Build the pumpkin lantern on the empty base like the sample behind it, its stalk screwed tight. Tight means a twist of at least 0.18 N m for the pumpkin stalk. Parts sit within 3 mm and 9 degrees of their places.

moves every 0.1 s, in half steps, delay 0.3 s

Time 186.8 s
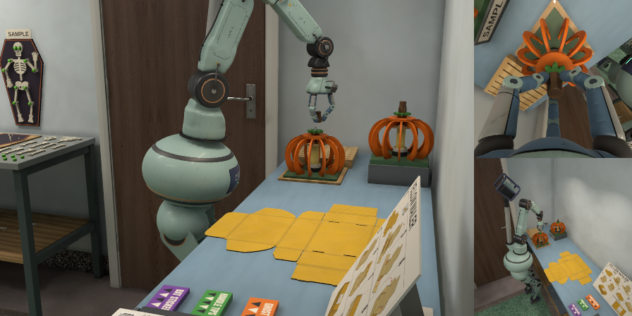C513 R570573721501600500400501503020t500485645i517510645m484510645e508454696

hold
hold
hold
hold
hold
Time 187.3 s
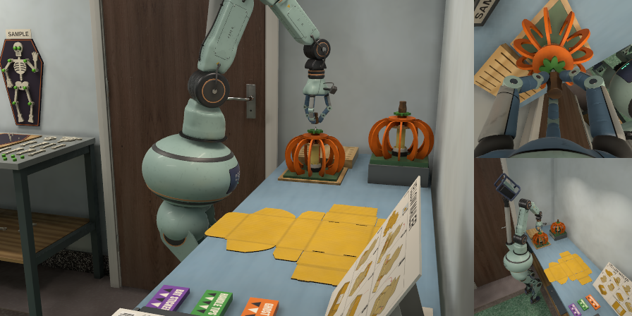C513 R568575723500600500400500494020t500485645i517510645m484510645e508454697

R500502500
R502508501501500503500
R503510502501500505500
R506510501
R503512499
R500510500502500501500
R500510500
R500510500
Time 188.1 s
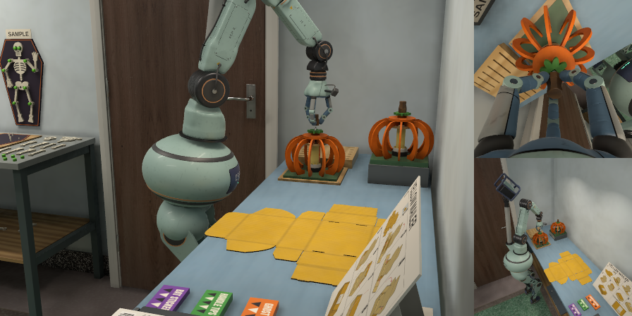C513 R569577723498600501400498494020t500485645i517510645m484510645e511456698

R500512500
R500510500
R500510500
R500500500
Rt500528482
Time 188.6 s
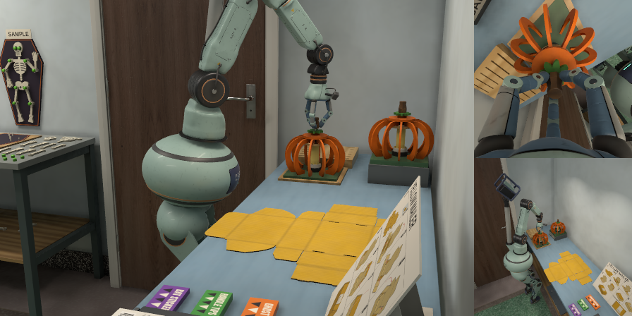C513 R569580723497600502400497494020t500485645i517510645m484510645e513457698

hold
hold
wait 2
R501500498500548500500
R501500498500596500500
R501500498500614500500
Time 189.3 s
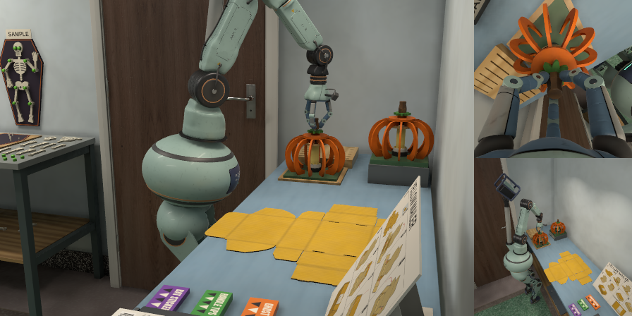C513 R569580723497600502400497494020t500485645i517510645m484510646e513457698

R501500498500616500500
R498500499500616500500
R498502499500616500500
R498502499500616500500i463480469m535478468
R499500502500616500500
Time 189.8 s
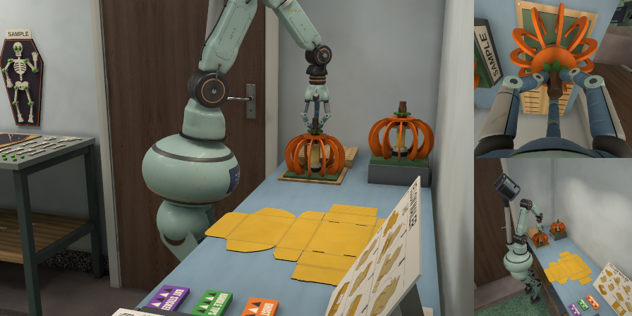C513 R569580723500600503432498574020t500485645i518510645m485511645e512456698

R499500502502616501500
R499502502502616501500
R499502502500616500500
R501500503500616500500i462480469m535478469
R501500503500614500500
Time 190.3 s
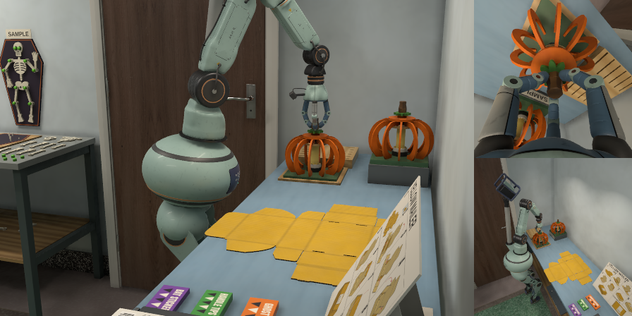C513 R568580722502600502533498594020t500484645i518509645m485510645e511456698

R501502503500616500500
R502502504500616500500
R502500504500616500500
R502500504498614499500
R505502503498614499500
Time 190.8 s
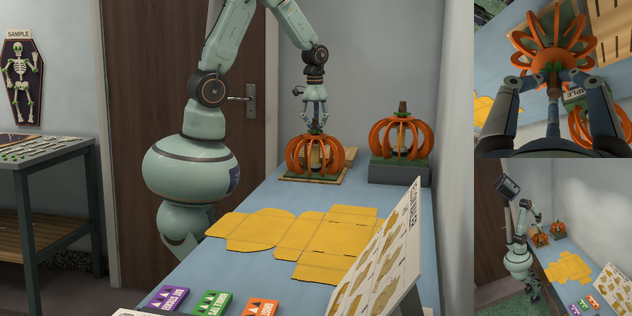C513 R568580723502600499599499515020t500484645i517510645m485510645e511456698

R505502503501616498500
R505502503501616498500
R506502501500616500500
R506500501500616500500
R504500500500616500500
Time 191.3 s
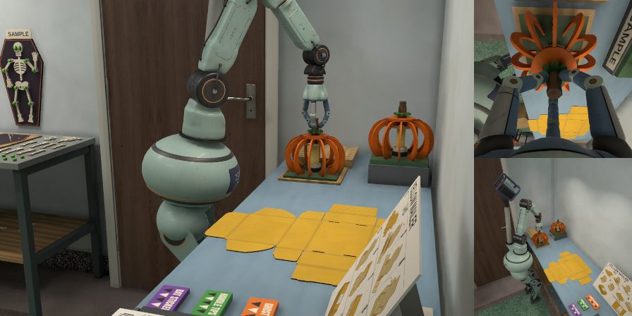C513 R568580723500600498560498420020t500484645i517510645m484510645e512456699

R505502499500616500500
R505502499500616500500
R505502499500608500500
R503502499499568502500
R503500499499524502500
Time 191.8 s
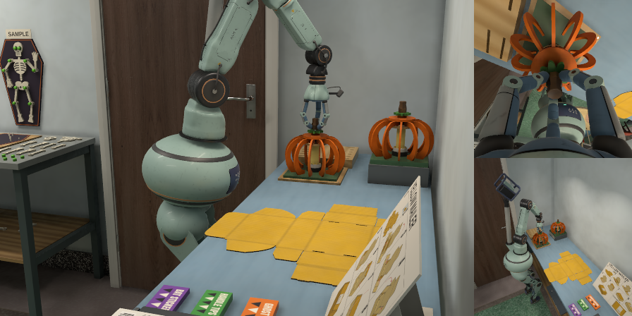C513 R569580724497600499457498410020t500484645i517510645m484510645e513457699

R503500499500504500500
hold
R500500500500500500500
hold
hold
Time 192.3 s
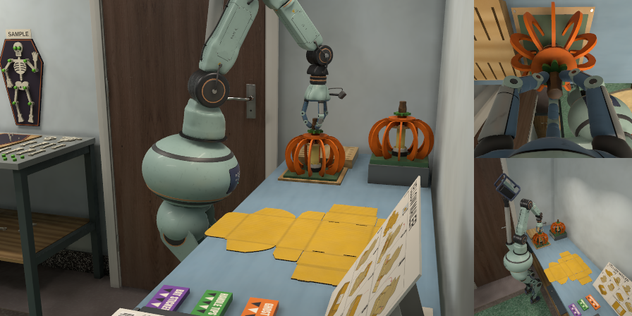C513 R569580724497600500425498434020t500484645i517510645m484510645e514457699

hold
Rt500524486i467482475m532480475
R503502499t500511495i484491492m515491492
Rt500499500i500500501m499500500
Rt500497500i502501500m498501500
Rt500496500i504502500m497502500
R500502500500492500500t500492500i506503500m496502500
R500500500500452500500t500493501m495502500
R497500501500408500500i502501500m497501500
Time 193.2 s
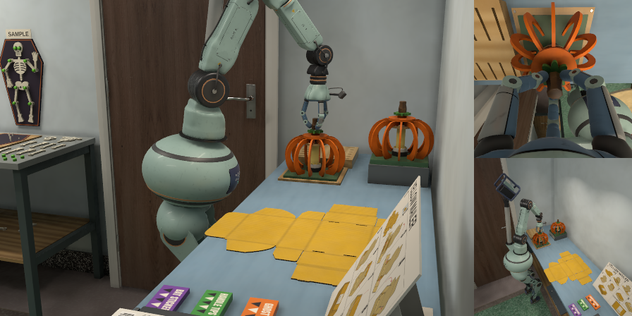C513 R569580724497600500425498434025t500482646i518511646m482511646e514457699

R497500501500388500500
R497500501501386498500t500499500
R498500499501384498500i500499500
R498498499500384500500
R500498500500384500500
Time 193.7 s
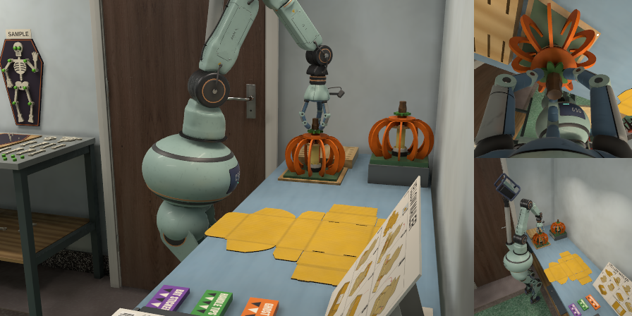C513 R569580724497600498472498404037t500474646i523514646m477513646e514457699

R500500500502386501500
R500500500502384501500
R499500497500384500500
R499500497500384500500
R500500500500386500500
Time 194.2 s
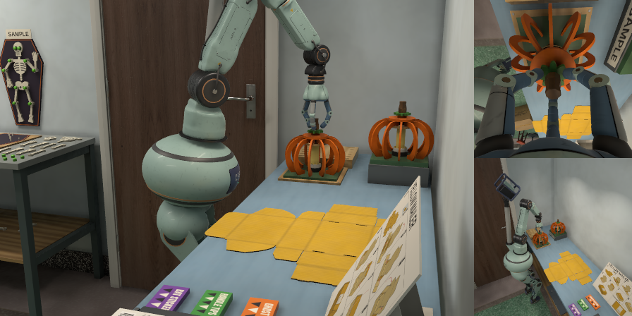C513 R569580723500600498571499430037t500474646i523513646m477513646e512456699

R500500500500384500500
R501500498500384500500
R501500498499386502500
R500500500499386502500
R502500501500384500500
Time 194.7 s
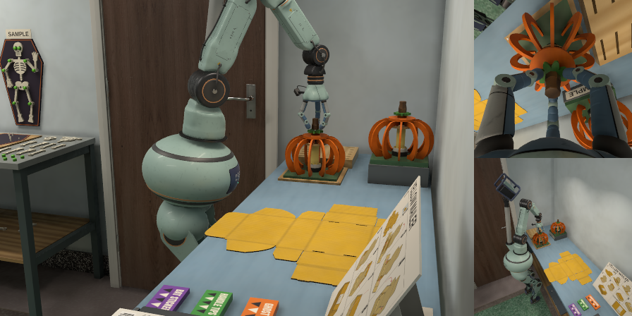C513 R568580723502600499595499530037t500474646i523513646m477513646e511456698

R503500499500384500500
R501500498499384502500
R500500500499384502500
R499500502500386500500
R499500502500386500500
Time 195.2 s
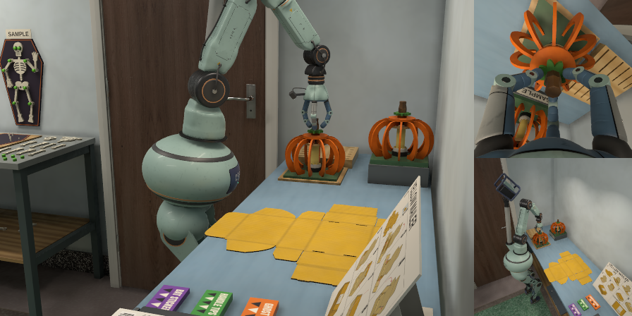C513 R569580723501600501518499598037t500474646i523513646m477513646e512456698

R500500500498386499500
R500500500498384499500
R500498500500384500500
R500498500500392500500
R500500500500432500500
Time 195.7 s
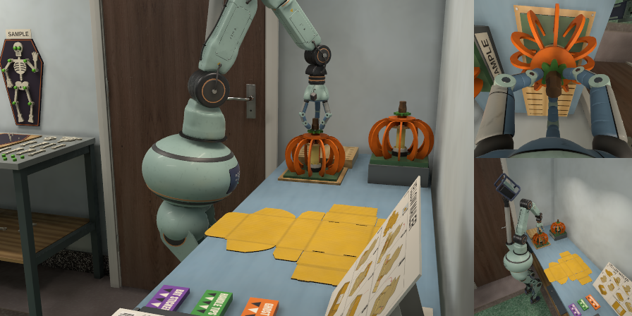C513 R569580723500600500422500563037t500474646i523513646m477513646e512456698

hold
hold
hold
Rt500504500i496498500m504498500
hold
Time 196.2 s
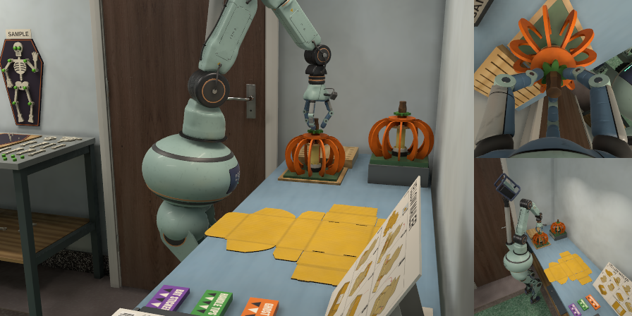C513 R569580723499600500400499494037t500474646i523513646m477513646e512456698

Rt500504500
Rt500504500i496498500m504498500
Rt500504500m504498500
Rt500504500i496498500m504498500
Rt500502500i501500500m499500500
R500500500500508500500t500511495i485491492m515491492
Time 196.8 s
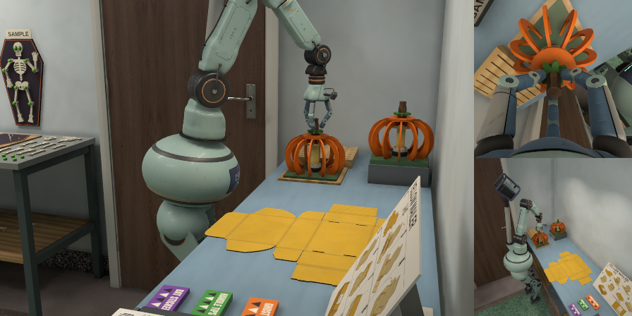C513 R569580723499600500400499494028t500479646i519511646m481511646e512456698

R500500500500548500500t500523487i471483480m529483480
R500500500500588500500t500531479i462479468m538478468
R500500500500608500500t500530480m536479469
R500498500500614500500i463480469
R500498500500616500500
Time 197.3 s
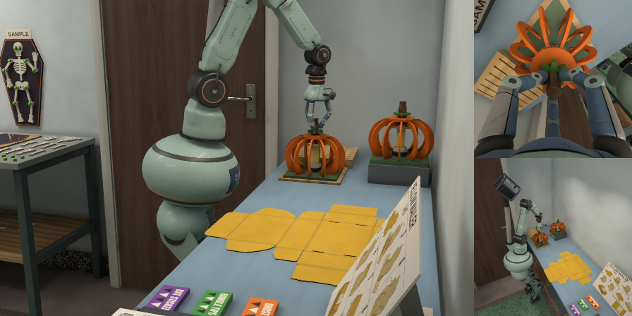C513 R569580723499600500400499509022t500482646i517509646m484510646e512456698

R500498500500614500500
R499498502500614500500
R499498502500616500500
R501498503500616500500
R501498503500614500500
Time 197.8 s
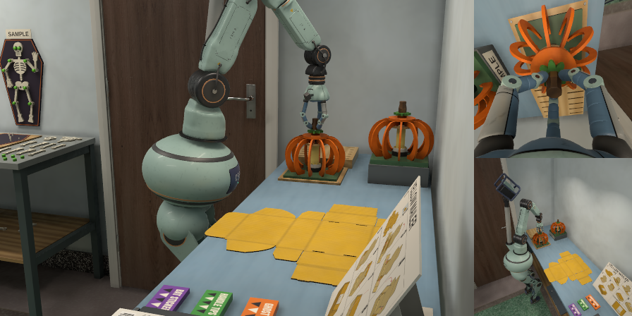C513 R569580723500600500458500591020t500483645i517509646m485510645e512456698

R501500503500614500500
R502500501500614500500
R502500501500614500500t500529481i462482469m534478470
R502500501500614500500
R503498502500616500500
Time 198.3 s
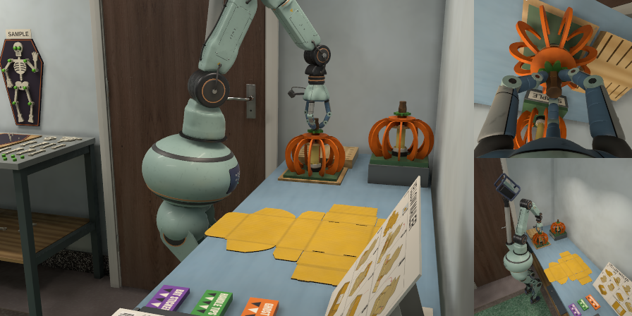C513 R569580723500600500560500580020t500483645i517509645m485510645e512456698

R503498502500614500500
R502500501500614500500i465480471m536480470
R502500501501614498500
R503498499501614498500
R503498499500614500500
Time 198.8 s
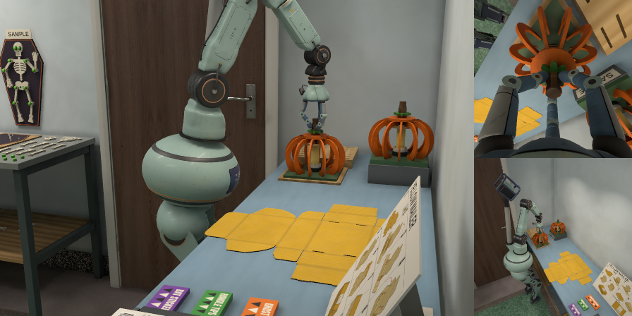C513 R568580723499600500599501486020t500483645i515510645m483508646e512456699

R502498501500614500500m537481469
R500498500500616500500
R500498500500614500500
R500498500500614500500
R500498500500614500500
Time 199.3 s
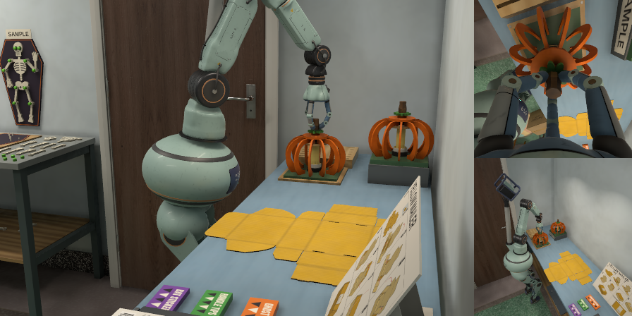C513 R569580723500600500535500406020t500483645i515510645m483508646e512456699

R500498500500606500500i465479470m537481469
R500498500500568500500
hold
R498498499500504500500
hold
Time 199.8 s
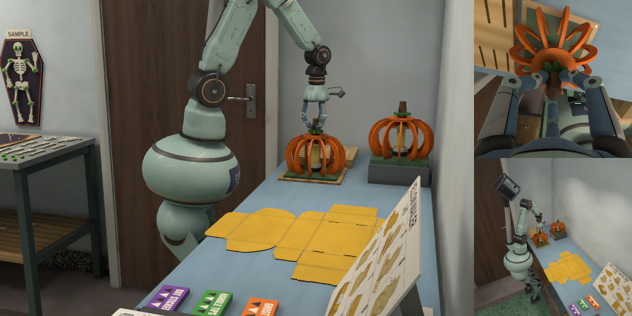C513 R569581723500600500436500423020t500483645i516510645m484509646e512456699

Rt500523487i472483480m530485479
Rt500508496i489494495m511494495
Rt500499500i501500500m499500500
Rt500497500i502502500m498502500
Rt500496500i504502500m497503500
Rt500494500i505503500m496503500
R500500500500494500500m496503500
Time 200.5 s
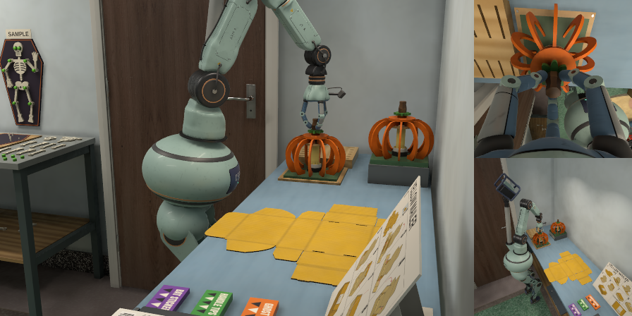C513 R569580723500600500428500430024t500481646i518510646m482509646e512456698

R500500500500454500500
R500500500500408500500
R500500500500388500500
R500500500500386500500
R500500500500384500500
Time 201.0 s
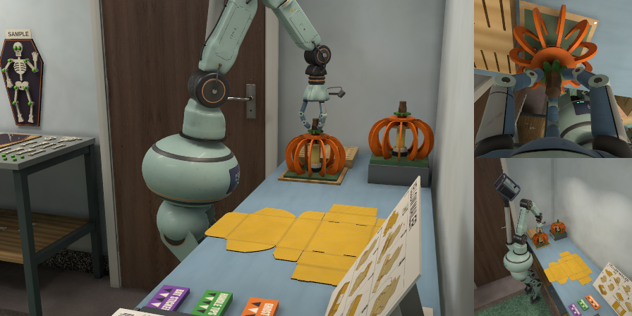C513 R569580723500600500447500415036t500474646i523513646m478513646e512456698

R502500501500386500500
R500500500500386500500
R500500500500384500500
R500500500500384500500
R500500500500386500500
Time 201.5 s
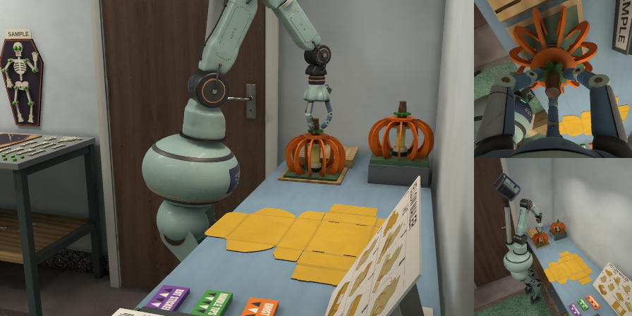C513 R569580723500600500549500413037t500474646i523513646m477514646e512456699

R500500500500386500500t500499501
R500500500500386500500
R500500500500386500500
R500500500500386500500
R500500500500386500500
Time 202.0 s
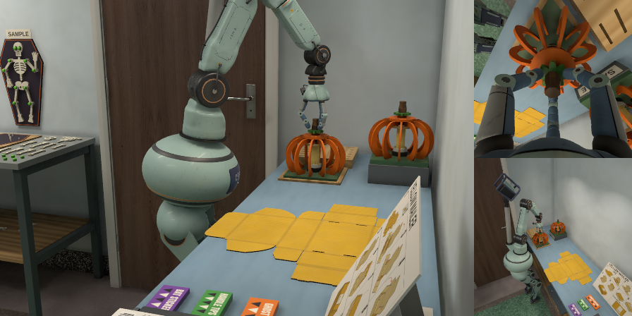C513 R569580723500600500600500501037t500473647i523513646m477514646e512456698

R500500500500386500500
R500500500500386500500
R500500500500386500500
R500500500500386500500
R500500500500386500500
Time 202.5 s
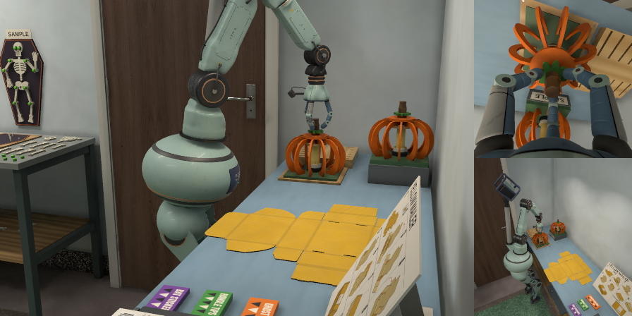C513 R569580723500600500547500588037t500473647i523513646m477514646e512456698

R500500500500386500500
R500500500498384499500
R500500500498386499500
R500500500500386500500
R500500500500386500500
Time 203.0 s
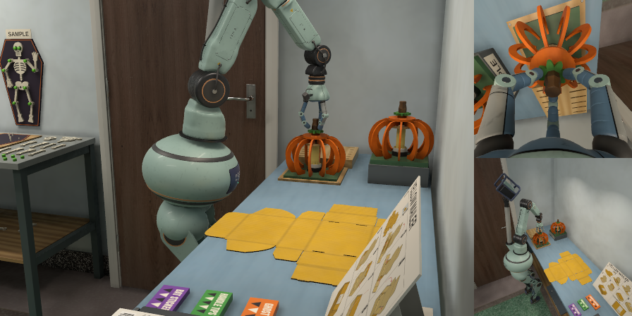C513 R569580723500600500444499583037t500473647i523513646m477514646e512456698

R500500500500394500500
R500500500500432500500
hold
R500500500500496500500
hold
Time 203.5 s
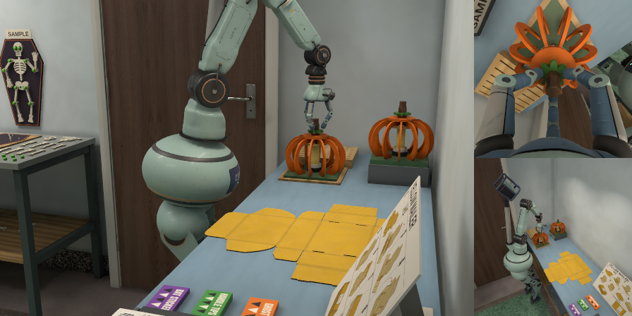C513 R569580723500600500400500498037t500473647i523513646m477514646e512456699

hold
Rt500506500i497498501m503498501
R500500500500502500500
Rt500506499i496498500m504498500
Rt500506500i495497500m505497500
Rt500506500i495497500m505497500
Rt500500499i498499500m504497500
